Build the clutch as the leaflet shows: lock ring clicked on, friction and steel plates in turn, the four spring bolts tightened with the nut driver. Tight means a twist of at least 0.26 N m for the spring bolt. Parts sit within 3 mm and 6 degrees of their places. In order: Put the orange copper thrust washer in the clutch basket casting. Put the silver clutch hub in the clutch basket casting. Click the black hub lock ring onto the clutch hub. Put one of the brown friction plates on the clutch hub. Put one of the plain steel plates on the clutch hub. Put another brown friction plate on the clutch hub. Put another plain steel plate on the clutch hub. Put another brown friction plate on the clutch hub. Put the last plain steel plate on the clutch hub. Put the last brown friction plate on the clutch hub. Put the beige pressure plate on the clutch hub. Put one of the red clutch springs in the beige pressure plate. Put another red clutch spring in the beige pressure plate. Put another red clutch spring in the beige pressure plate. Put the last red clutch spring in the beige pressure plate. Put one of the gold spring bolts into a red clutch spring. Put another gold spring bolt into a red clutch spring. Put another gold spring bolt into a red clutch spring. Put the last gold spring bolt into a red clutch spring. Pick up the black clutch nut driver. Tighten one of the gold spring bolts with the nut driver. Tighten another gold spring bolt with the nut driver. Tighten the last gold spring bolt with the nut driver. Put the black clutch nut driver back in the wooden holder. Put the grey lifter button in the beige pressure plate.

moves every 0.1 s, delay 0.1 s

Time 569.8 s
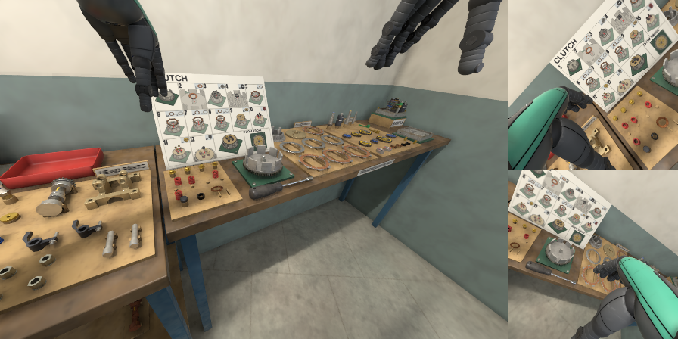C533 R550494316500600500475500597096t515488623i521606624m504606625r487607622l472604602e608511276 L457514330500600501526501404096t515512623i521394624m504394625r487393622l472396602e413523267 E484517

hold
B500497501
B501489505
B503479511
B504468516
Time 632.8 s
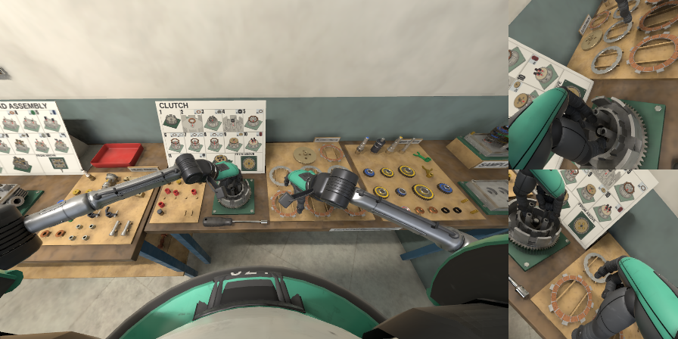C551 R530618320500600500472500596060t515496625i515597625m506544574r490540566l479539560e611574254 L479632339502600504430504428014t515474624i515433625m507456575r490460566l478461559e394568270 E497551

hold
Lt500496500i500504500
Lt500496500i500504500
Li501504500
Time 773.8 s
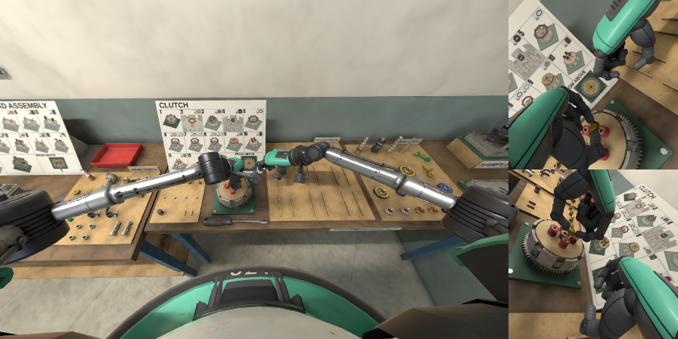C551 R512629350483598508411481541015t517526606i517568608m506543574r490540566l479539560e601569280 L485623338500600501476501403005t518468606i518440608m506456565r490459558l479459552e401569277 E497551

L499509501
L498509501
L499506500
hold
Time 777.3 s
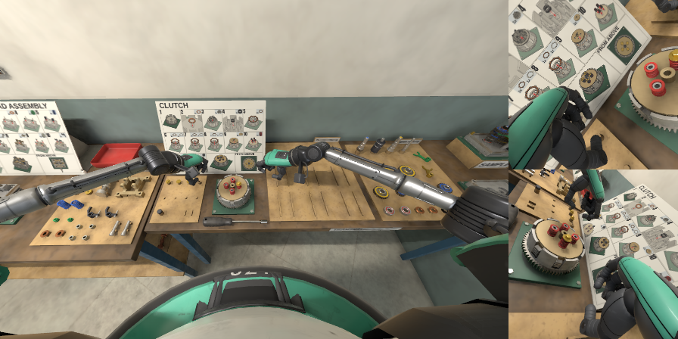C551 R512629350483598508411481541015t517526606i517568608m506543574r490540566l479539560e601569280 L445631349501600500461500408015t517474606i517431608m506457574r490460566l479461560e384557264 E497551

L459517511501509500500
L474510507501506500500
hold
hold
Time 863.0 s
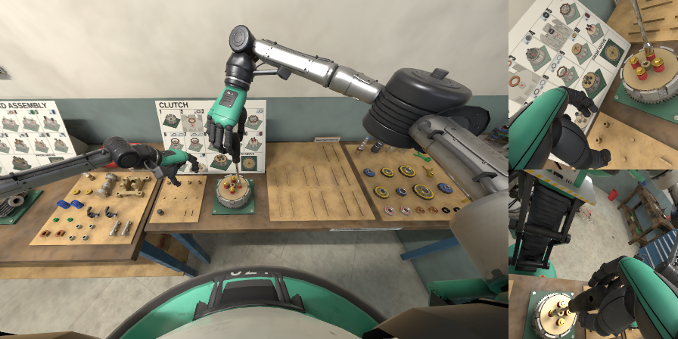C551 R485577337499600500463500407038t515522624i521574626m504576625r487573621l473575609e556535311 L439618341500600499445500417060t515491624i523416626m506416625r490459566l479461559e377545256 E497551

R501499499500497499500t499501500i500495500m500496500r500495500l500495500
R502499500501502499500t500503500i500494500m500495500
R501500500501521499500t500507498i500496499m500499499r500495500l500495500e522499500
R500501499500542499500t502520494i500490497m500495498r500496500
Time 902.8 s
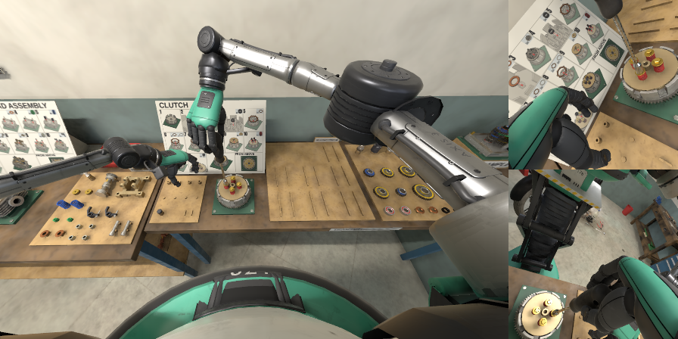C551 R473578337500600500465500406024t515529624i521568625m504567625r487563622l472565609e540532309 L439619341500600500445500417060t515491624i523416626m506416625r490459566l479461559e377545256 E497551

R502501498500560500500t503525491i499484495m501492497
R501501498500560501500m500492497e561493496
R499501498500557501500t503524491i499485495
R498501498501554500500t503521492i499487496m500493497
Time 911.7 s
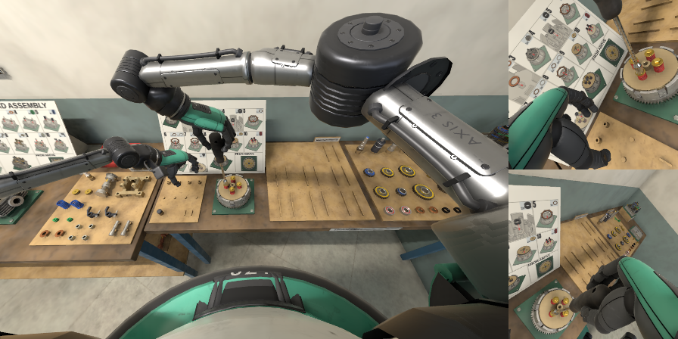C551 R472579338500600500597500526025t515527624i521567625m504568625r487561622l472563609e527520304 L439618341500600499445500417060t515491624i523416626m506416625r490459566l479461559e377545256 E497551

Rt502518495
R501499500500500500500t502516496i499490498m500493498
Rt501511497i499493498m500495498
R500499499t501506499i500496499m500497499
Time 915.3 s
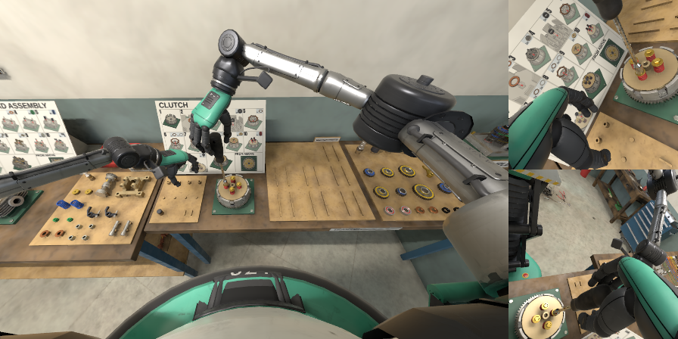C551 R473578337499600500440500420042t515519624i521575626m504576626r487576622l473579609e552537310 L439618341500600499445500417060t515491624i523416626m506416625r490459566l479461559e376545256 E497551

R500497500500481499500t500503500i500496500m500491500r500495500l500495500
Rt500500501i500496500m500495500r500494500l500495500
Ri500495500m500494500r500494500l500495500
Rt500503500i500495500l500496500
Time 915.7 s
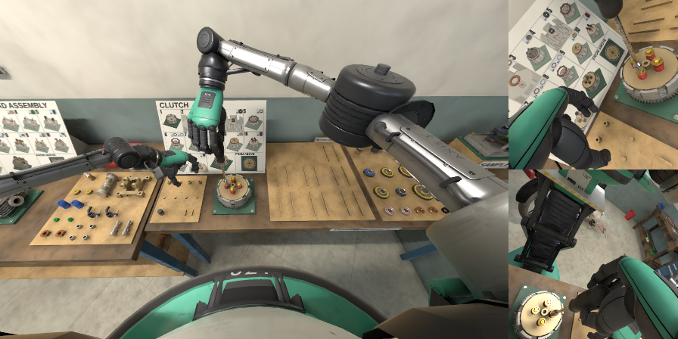C551 R474578337499600499476499403030t515524624i521569625m504568625r487569622l473571609e539533309 L439619341500600500445500417060t515491624i523416626m506416625r490459566l479461559e377545257 E497551

Rt500504500i500497500m500499500
R499500499501517499500t501512497i500495498m500497498r500496500l500495500e522496504
R499501499501541499500t502525492i499489496m501494497
R501501498500557500500t503530489i499485495m501491497e568500504
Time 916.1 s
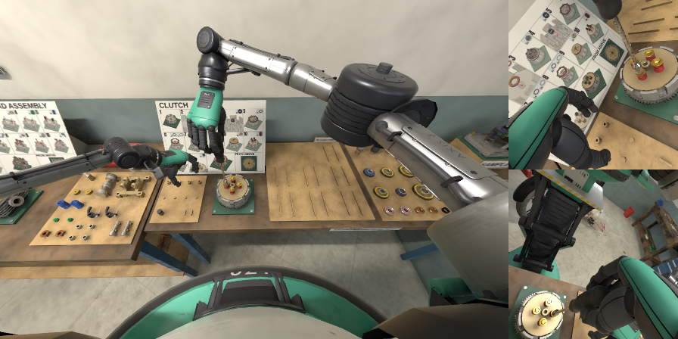C551 R473578337500600500467500406026t515526624i521565625m504568626r487565622l473567609e542533310 L439619341500600499445500417060t515491624i523416626m506416625r490459566l479461559e377545257 E497551

R502501498500561501500
R501501498500559501500t503528489i499483495m500489497r500499500l500499500e558491494
R498501498500556501500t503527490i499484495
R497501498500552501500t503523492i499485496m500489497l500499500
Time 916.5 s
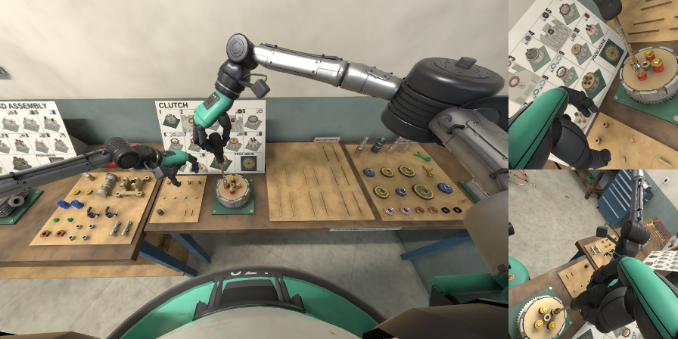C551 R473578337501600500408501461023t515529624i521566625m504568625r487562622l473564609e566531310 L439618341500600499444500417060t515491624i523416626m506416625r490459566l479461559e376545257 E497551

R498501499500547501500t502520493i500488496m501491497e520469492
R499501499500544500500t501516495i500490497m501493498
R500501499501542500500t501513496i500492498m501494498e498472496
R499501499501541500500t501511497i500494498m500495498e496493500
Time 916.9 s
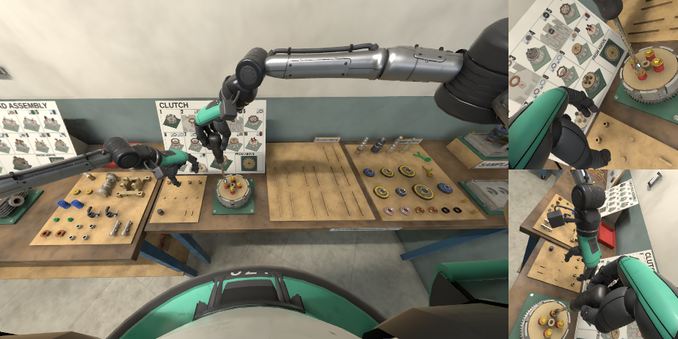C551 R472578336500600499405500530023t515528624i521565625m504567625r487562622l473563609e576519307 L439619341500600500445500417060t515491624i523416626m506416625r490459566l479461559e377545257 E497551

R499501500501542500500t500510497e490512505
R499501501500547499500t501512497i500493498m500494498
R499501502500554499500t501517495i499490498m500493498
R499501502501559499500t502525491i499487496m501491497
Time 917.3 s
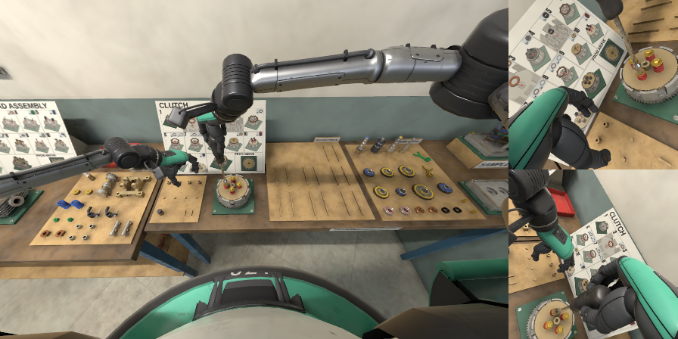C551 R472578336500600499441501580024t515527624i521565625m504567625r487561622l473563609e572519308 L439619341500600499445500417060t515491624i523416626m506416625r490459566l479461559e376545257 E497551

R499500501502561499500t503527491i499486496
R499500501501561499500m501490497r500499500l500499500e442498501
R500500501501561499500t502524492
R501500501501546498500t502522493i499487496m500491497
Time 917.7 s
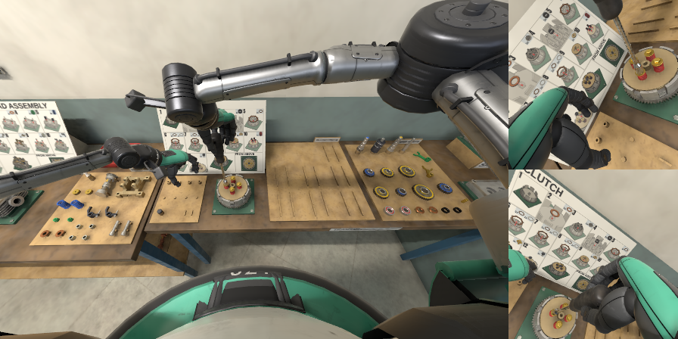C551 R471579337499600500534501594023t515529624i521565625m504567625r487561622l473563609e546519309 L439619341500600500445500417060t515491624i523416626m506416625r490459566l479461559e377545257 E497551

R500500499500522498500t501518495i500490497m500492498
Rt501514496i500491498m500493498
Rt501509498i500494499m500495499
Rt500506499i499496499
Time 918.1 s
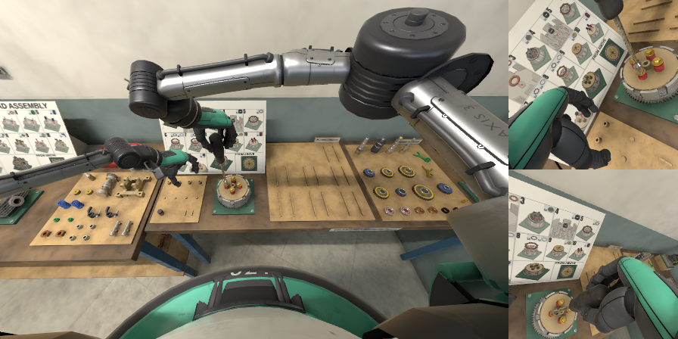C551 R472579337500600500561500579023t515528624i521565625m504568626r487561622l473562609e541520309 L439619341500600499445500417060t515491624i523416626m506416625r490459566l479461559e377545257 E497551

Rt500505499
Rt500504499i500497499m500497499
R500500500t500502500i500499500m500499500
Rt500501500i501501500m500501500r500501500l500501500
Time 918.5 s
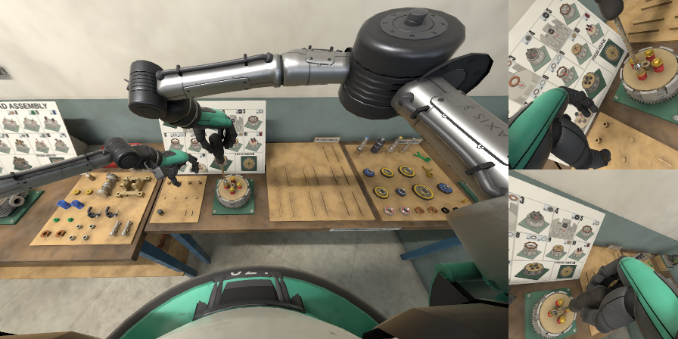C551 R472579337500600500561500580025t515526624i521565625m504567626r487561622l473562609e541520309 L439619341500600500445500417060t515491624i523416626m506416625r490459566l479461559e377545257 E497551

Rt500500499i500502500m500502500r500502500l500502500
Rt500499500i500503500m500503500r500503500l500503500
Rt500498500i500503500m500503500r500503500l500503500
Rt500495500i500505500m500505500r500507500l500507500
Rt500496500m500502500r500509500l500509500
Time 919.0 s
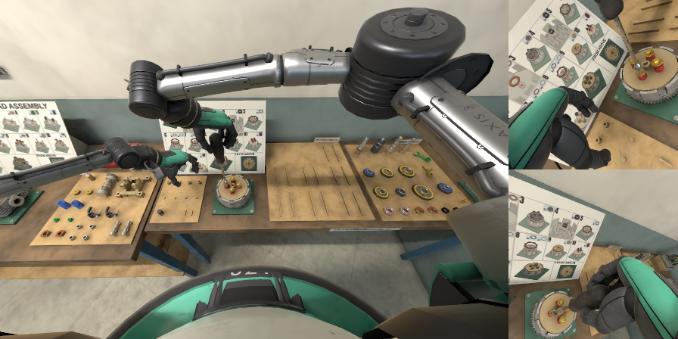C551 R472579337500600500560500580030t515525624i521568625m503570626r487563622l473565609e541520309 L439619341500600499445500417060t515491624i523416626m506416625r490459566l479461559e377545257 E497551

Rt500498500i500502500l500508500
Rm501499499
R500500500500495500500t500498500i500502500m501502499r500504500l500504500
R500500500500476500500t500495500i500505500m500505499r500506500l500506500
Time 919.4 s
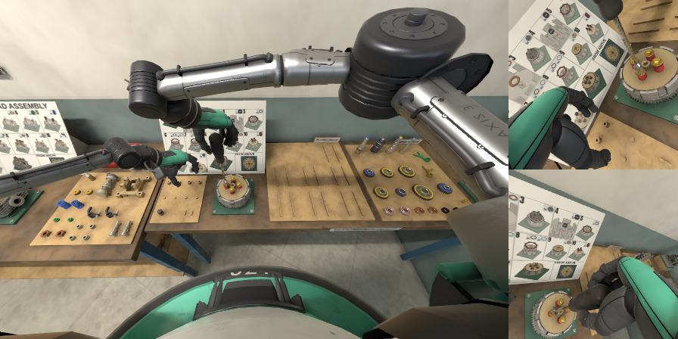C551 R472579337500600500560500580036t515522624i521572625m504572626r487572622l473574609e541520309 L439619341500600499445500417060t515491624i523416626m506416625r490459566l479461559e377545257 E497551

R501500499499456501500m500505500
R502500499499447501500e549494502
R502499499500446501500
R502499499500445501500e549502496
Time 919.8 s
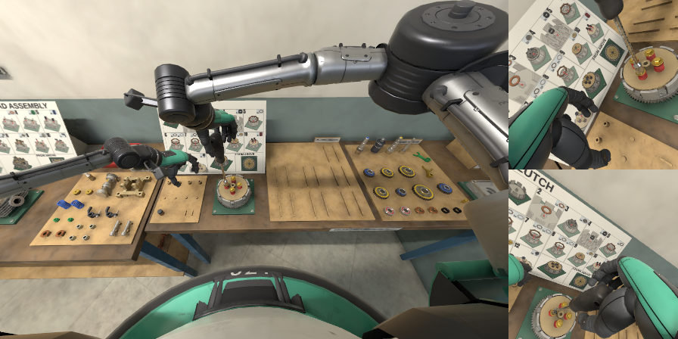C551 R472579337500600499512501599045t515517624i521577625m504577625r487578622l473580609e554519310 L439619341500600499445500417060t515491624i523416626m506416625r490459566l479461559e377545257 E497551

R501501498499445501500
R501501499499446501500e538507493
R500499500499448501500
R501498500499452501500e517507496
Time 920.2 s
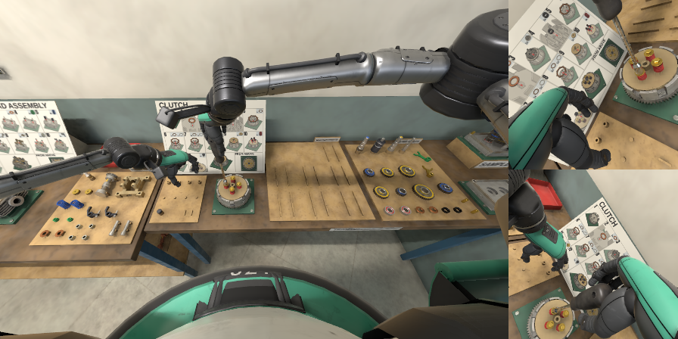C551 R472579336501600500437501578045t515517624i521577625m504577625r487578622l473580609e572520308 L439618341500600499445500417060t515491624i523416626m506416625r490459566l479461559e376545257 E497551

R501499500499455501500
R500499501499455502500
R500499502499455502500
R501500502499454501500
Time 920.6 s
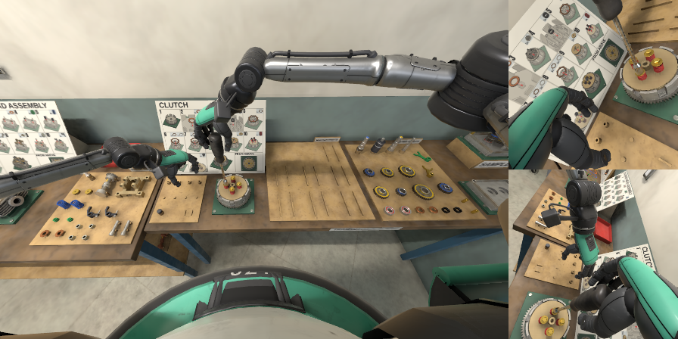C551 R472578336501600500402501521045t515517624i521577625m504577625r487578622l473580609e576526307 L439618341500600500445500417060t515491624i523416626m506416625r490459566l479461559e376545257 E497551

R501500501499450500500
R500499501499447501500
R499499501499446501500
R499499500500445500500t500505500i500496500m500497500r500496500l500497500e441496502
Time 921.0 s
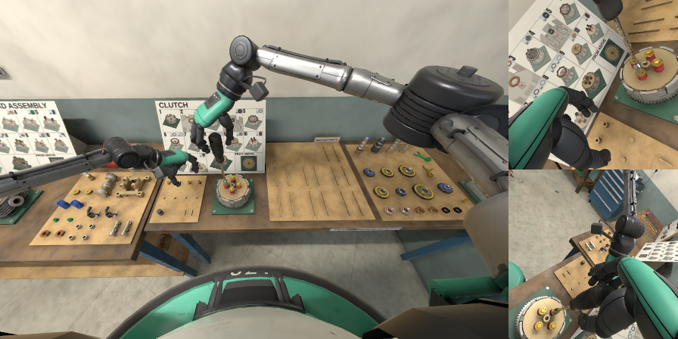C551 R473578337500600500413500451045t515517624i521577625m504577625r487578622l473580609e564535310 L439618341500600499445500417060t515491624i523416626m506416625r490459566l479461559e376545256 E497551

R499499500500445499500i500495500m500495500r500495500l500495500
R499498500500450499500t500508500i500492500m500492500r500492500l500492500e437486491
R499499499499470499500t500511500i500489500m500489500r500489500l500489500
Rt500511500i500489500m500488500r500489500l500488500
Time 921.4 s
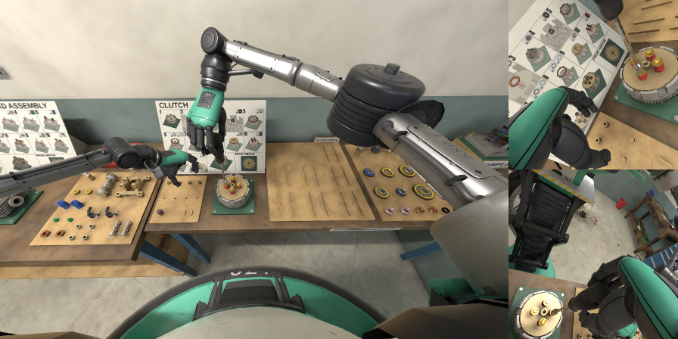C551 R473579337499600500472499404036t515522624i521572625m504573625r487573622l472575609e539533309 L439619341500600499445500417060t515491624i523416626m506416625r490459566l479461559e377545256 E497551

R502500500t501504499i499497499m500499499r501494500l500494500
R503500500501500499500t502517494i499491496m500500498
Rt504530488i499485494m500497497
R500500500500505500500t504533486i499481493m500494497
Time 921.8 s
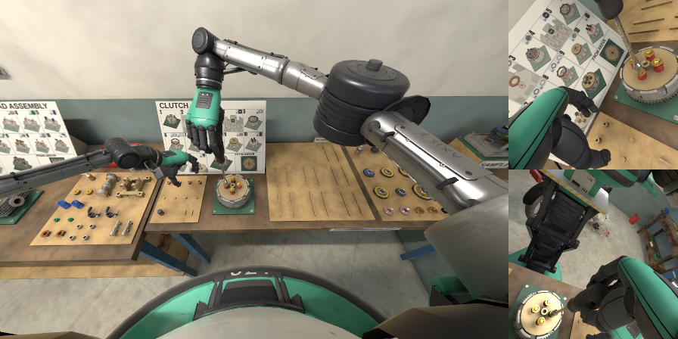C551 R473579337500600500481500402024t514528624i521568625m504566624r488563622l472565609e535532308 L439619341500600499445500417060t515491624i523416626m506416625r490459566l479461559e376545257 E497551

R499500500500525500500i499478493m500491497r500499500l500499500e530501507
R500500500501545500500i499477492r500498500l500498500
R502500500501555500500m501490497e567501505
R502501500500557500500
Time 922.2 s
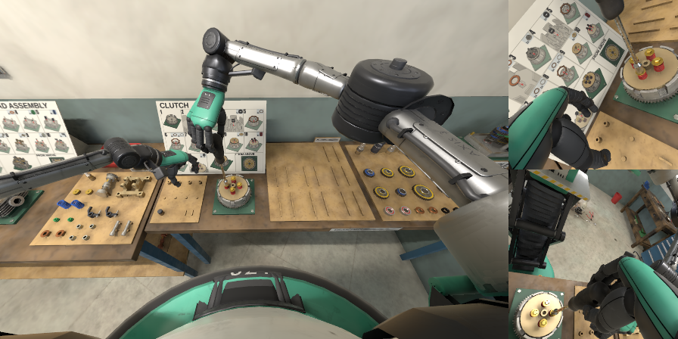C551 R473579337501600500449501414022t513531623i521569625m504566624r488563622l472565609e548532310 L439619341500600500445500417060t515491624i523416626m506416625r490459566l479461559e377545257 E497551

R501501499500557501500e557492495
R499501498501552501500t508530487i498478493m500490497
R499501498500532501500
Rt511531487
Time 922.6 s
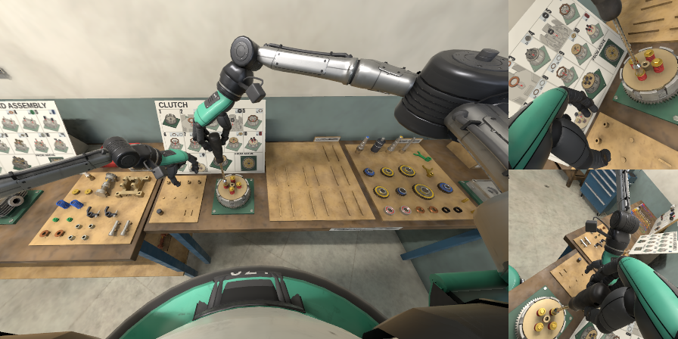C551 R472578337501600500403501476022t510530623i522567625m505567624r488562622l472564609e570528309 L439618341500600499445499417060t515491624i523416626m506416625r490459566l479461559e376545257 E497551

hold
hold
R500501500500519499500e509485496
R500501500501538499500t513531486
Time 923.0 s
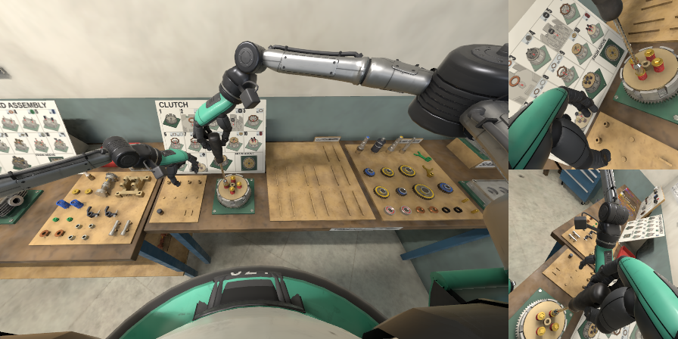C551 R472578337500600499401500488022t510530623i522567625m504567624r488562622l472564609e573526308 L439618341500600499445500417060t515491624i523416626m506416625r490459566l479461559e377545256 E497551

R501501499501544500500
R500501499501543500500
R500501500500543499500e494477497
R500501501500545499500t515532486i498480493m500489496
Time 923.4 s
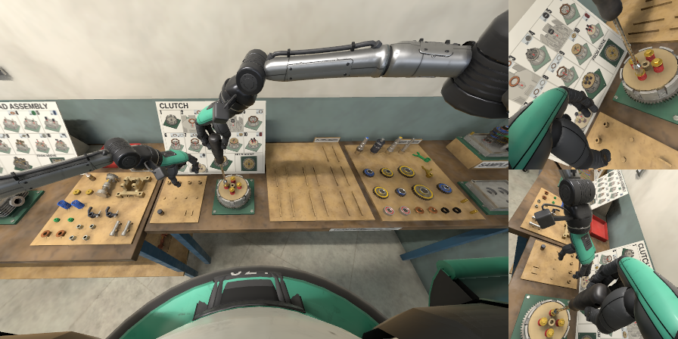C551 R472579337500600500409500541022t509530623i522566625m504567625r488562622l472564609e575517306 L439619341500600500445500417060t515491624i523416626m506416625r490459566l479461559e376545257 E497551

R500501501501537500500
R500500501501520500500t520533486i498482494m500488496
hold
Rt523533485
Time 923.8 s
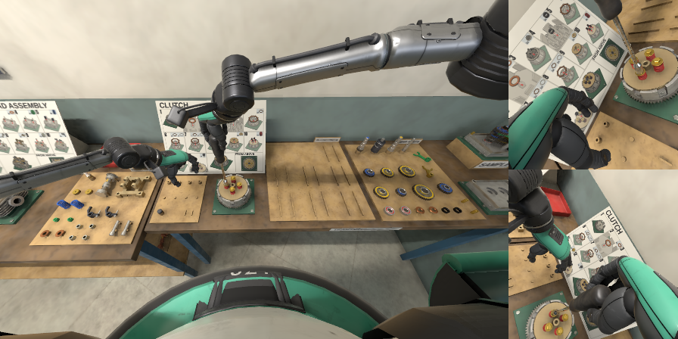C551 R472578337499600500437499578021t505530622i521564625m505567625r488562622l472564609e572512306 L439619341500600500445500417060t515491624i523416626m506416625r490459566l479461559e377545257 E497551

hold
Rt524534485
hold
R501501500500503499500
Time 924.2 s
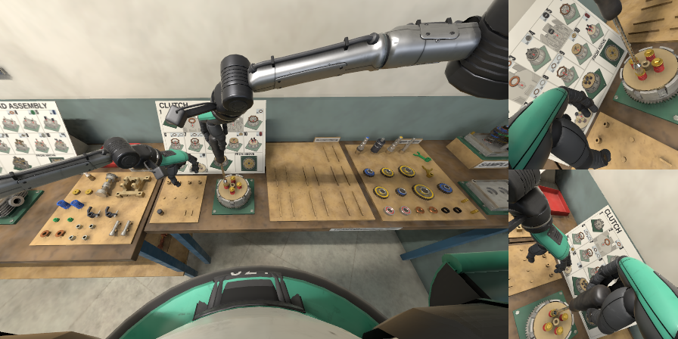C551 R472578337499600500437499578021t506530623i522564625m505567625r488562622l472564609e571512306 L439619341500600500445500417060t515491624i523416626m506416625r490459566l479461559e377545257 E497551

R501501500500509499500
R501501500500515499500
R500500500500513499500
hold
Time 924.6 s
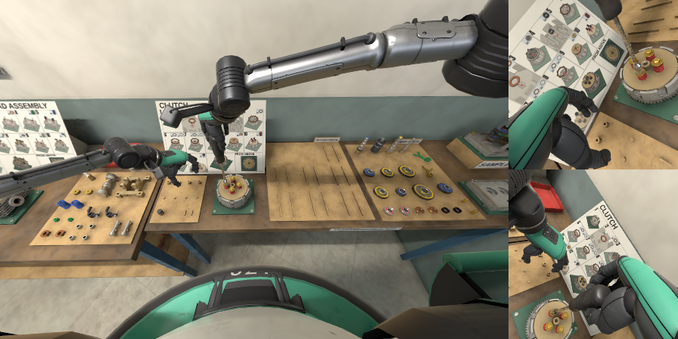C551 R472578337499600500445500584021t506530623i522564625m505567625r488562622l472564609e569511306 L439619341500600500445500417060t515491624i523416626m506416625r490459566l479461559e377545257 E497551

hold
hold
R501501499500488500500
R500501500500477500500t515526491i498485495m500492497
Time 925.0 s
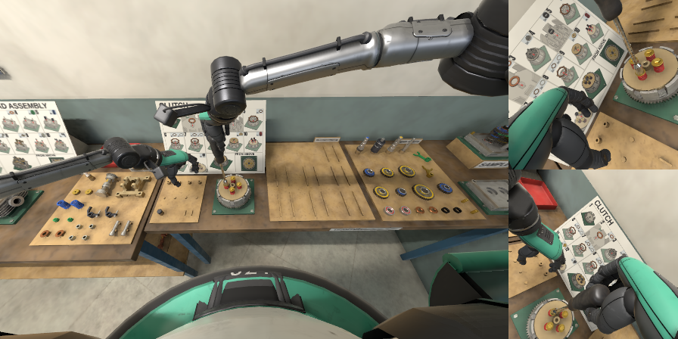C551 R472578337500600500449500586021t508530623i522565625m504566625r488562622l472564609e569511307 L439619341500600499445500417060t515491624i523416626m506416625r490459566l479461559e377545257 E497551

R501501500500482500500t505509498i499494499m500497499
Rt496500500i500499500m500501500r500501500l500501500
Rt496499499i500500499m501502500r500502500l500502500
Rt497499499i500501499m501503500r500503500l500503500
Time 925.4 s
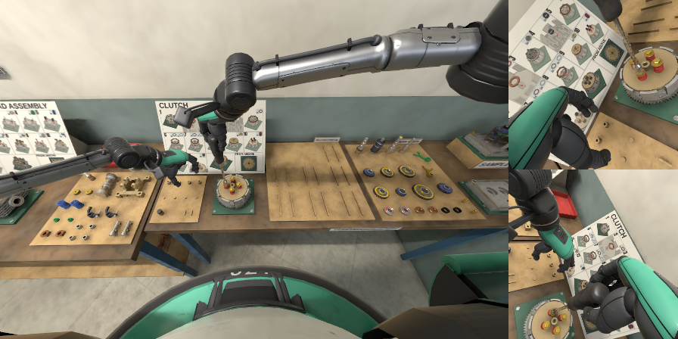C551 R472578337500600500430500572023t511529624i522567626m504567625r488562622l472564609e573513306 L439619341500600500445500417060t515491624i523416626m506416625r490459566l479461559e376545257 E497551

Rt499498499i500502500m500503500r500503500l500503500
Rt501494500i500505500m500506500r500507500l500507500
R500499500t504493501i499505500r500508500l500508500
Rt505495501i499503500m500502500
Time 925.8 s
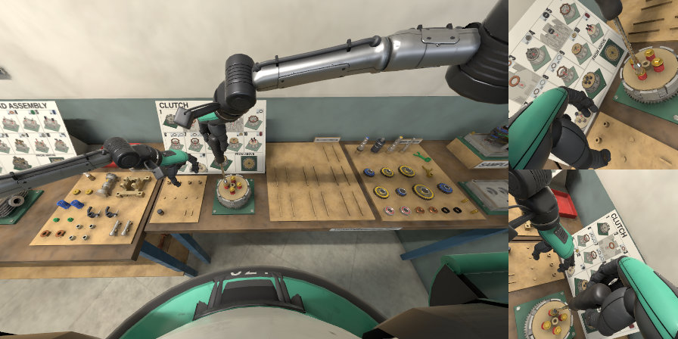C551 R472579337500600500431500572030t508526623i522569625m504571625r488566622l472568609e573513306 L439619341500600499445500417060t515491624i523416626m506416625r490459566l479461559e377545257 E497551

Rt505499501i499500500m500499500
R500500500500497500500t503497500i500503500m500502500r500505500l500505500
R500500499500483500500t502495500i500505500m500504500r500506500l500506500e505498498
R500500499499468500500
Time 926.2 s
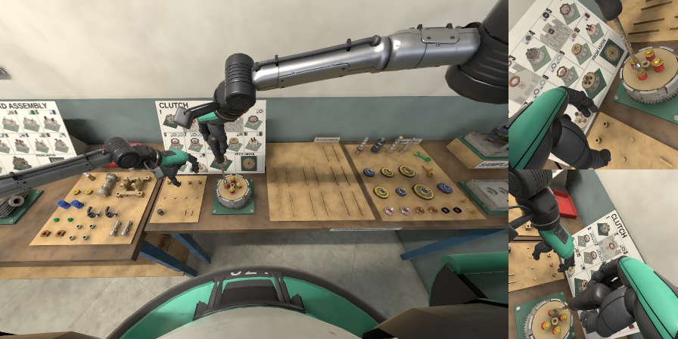C551 R472578337500600500429500571037t514521624i521573625m504573625r488573622l472575609e573513306 L439619341500600500445500417060t515491624i523416626m506416625r490459566l479461559e377545257 E497551

R500499500499460500500
R500499500499458501500e504532505
R500499500500458501500e499547506
R501500500499455501500e487552507
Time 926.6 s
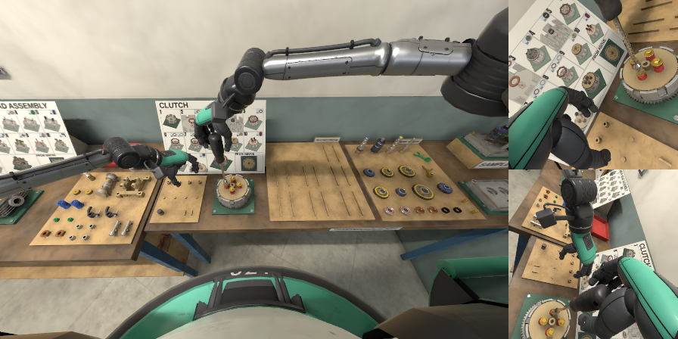C551 R472578336501600500403501526046t514516624i521577625m504577625r488578622l472580609e575520307 L439618341500600500445500417060t515491624i523416626m506416625r490459566l479461559e376545257 E497551

R502501500499449500500t501501500r500499500
R502500501499445501500t501505500i500495500m500496500r500495500l500495500
R501499501499444501500r500494500
R500499500500458500500t500510500i500490500m500490500r500490500l500490500
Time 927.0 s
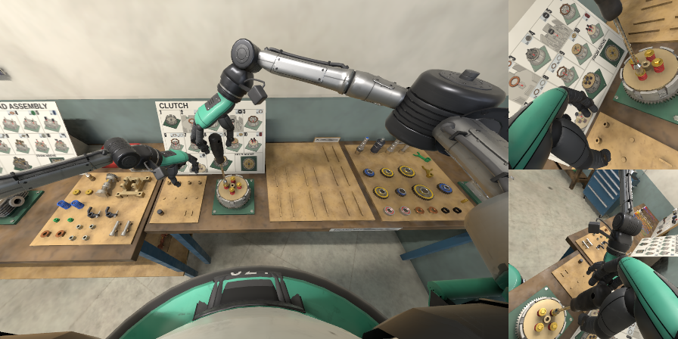C551 R473579337500600500415500447042t515518624i521575625m504575625r488575622l472577609e560537310 L439619341500600500445500417060t515491624i523416626m506416625r490459566l479461559e376545257 E497551

R500499499500480500500t500510500i500488500m500489500r500488500l500488500
Rt500510500m500489500r500494500
Rt500498500i499500500m500501500r500496500l501496500
Rt501514497i499495498m500499499
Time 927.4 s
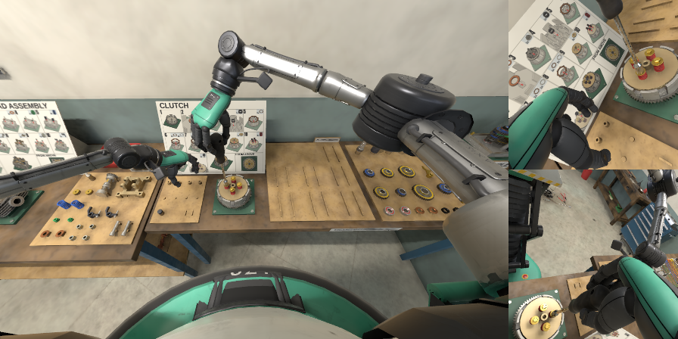C551 R473579337499600499433499426028t515524625i522566626m504567626r488564622l472566609e555537310 L439619341500600499445500417060t515491624i523416626m506416625r490459566l479461559e377545257 E497551

Rt503528490i499488495m500496497
Rt504536486i499482494m500491497
Rt503532487i499481493m501490496
R500496500t503532487i499478493m501487496r500498500l500498500
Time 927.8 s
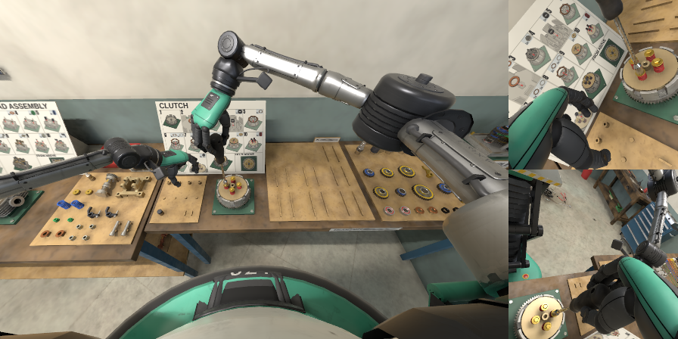C551 R473579337499600500433499426026t515528623i521568625m503569625r488564622l473566609e555537310 L439619341500600499445500417060t515491624i523416626m506416625r490459566l479461559e377545257 E497551

R501491500
R502486501e501489501
R504484503e501488501
R509487509500502499500
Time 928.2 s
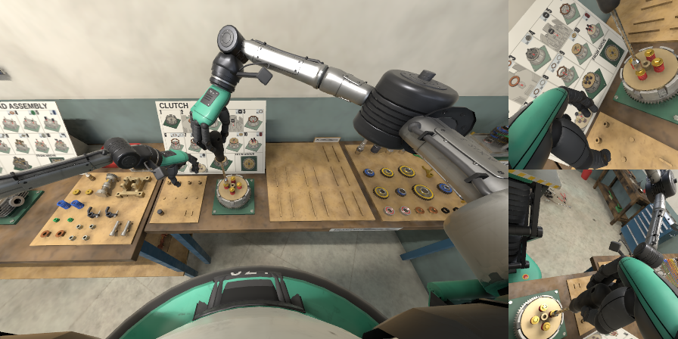C551 R473576337499600500433499426025t515528624i522568626m504568626r488562622l473564609e555535311 L439619341500600499445500417060t515491624i523416626m506416625r490459566l479461559e377545257 E497551

R516492517500503500500
R516498516500502500500
R509500508500501500500
hold
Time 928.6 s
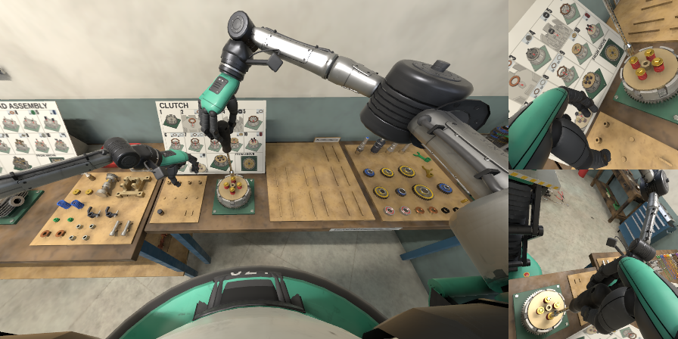C551 R479572343500600500431500428025t515528624i522568626m504568626r488562622l473564609e557533311 L439619341500600500445500417060t515491624i523416626m506416625r490459566l479461559e377545257 E497551

hold
hold
hold
R492501496503505497500
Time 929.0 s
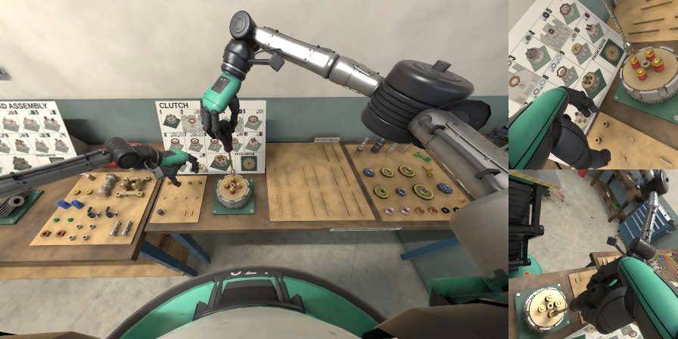C551 R479572343500600500431500428025t515528624i522568626m504568626r488562622l473564609e557533311 L439619341500600499445500417060t515491624i523416626m506416625r490459566l479461559e377545257 E497551

R485503492505510493500
R482504490506512492500
R481505490506511492500
R481505491506511492500
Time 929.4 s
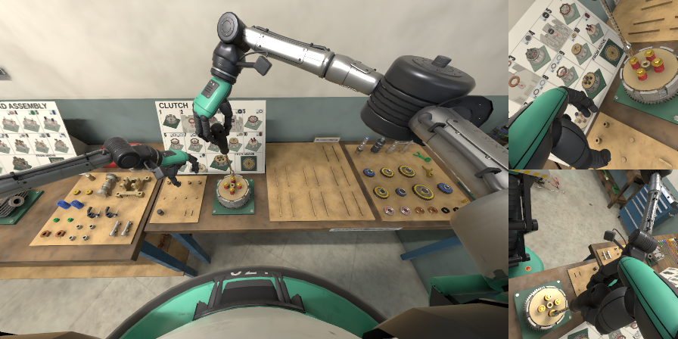C551 R474574340508600505423509437025t515528624i522568626m504568626r488562622l473564609e556531311 L439619341500600499445500417060t515491624i523416626m506416625r490459566l479461559e376545256 E497551

R482505491506512492500
R482504491507512493500e490487499
R483503492506511494500
R489502495504507496500
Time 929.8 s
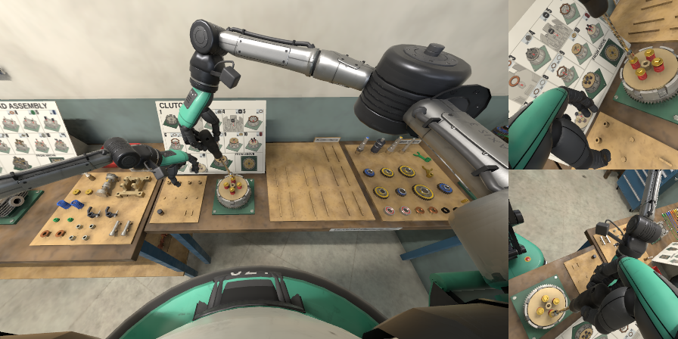C551 R467576337521597511415524452025t515528624i522568626m504568626r488562622l473564609e551527310 L439619341500600499445500417060t515491624i523416626m506416625r490459566l479461559e377545257 E497551

hold
hold
hold
hold
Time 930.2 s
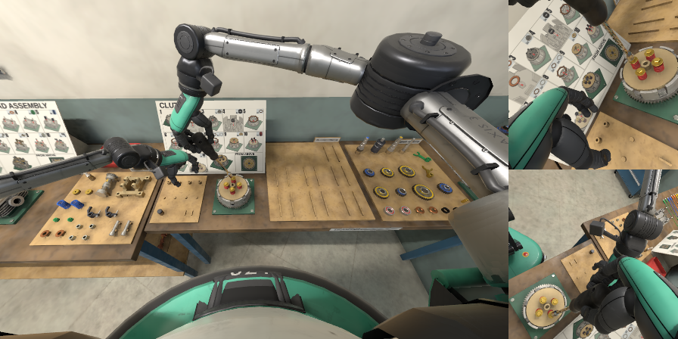C551 R464577336525596513414528458025t515528624i522568626m504568626r488562622l473564609e549525310 L439619341500600500445500417060t515491624i523416626m506416625r490459566l479461559e377545257 E497551

hold
R501501499
R501503499
R501504500
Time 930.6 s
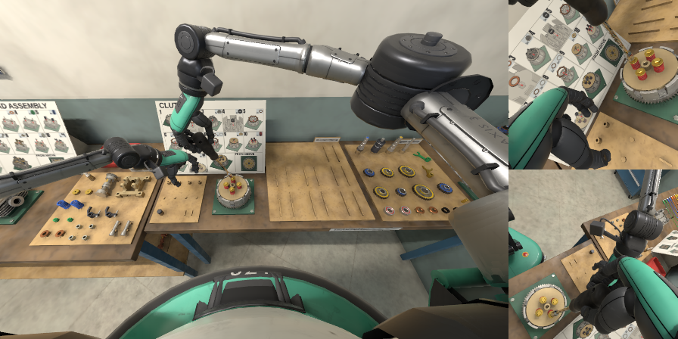C551 R464577336525596513414528458025t515528624i522568626m504568626r488562622l473564609e549526310 L439619341500600499445500417060t515491624i523416626m506416625r490459566l479461559e377545257 E497551

R502503501m501486495
R504502502
R505501502
R505500502
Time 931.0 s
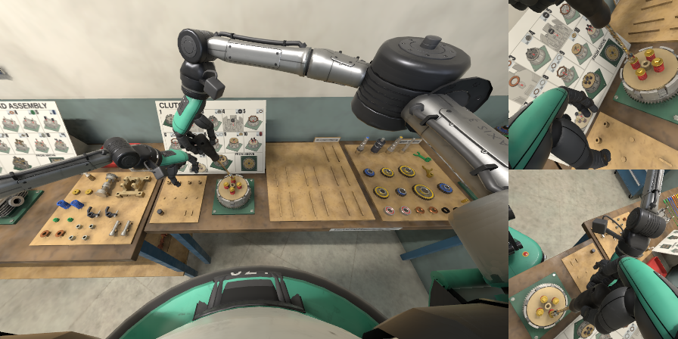C551 R465578336525596513414528458025t515528624i522568626m504568626r488562622l473564609e550526310 L439619341500600499445500417060t515491624i523416626m506416625r490459566l479461559e377545257 E497551

R504500501500501499500
R503500501502507500500
R502501500504514502500
R501501500505517503500
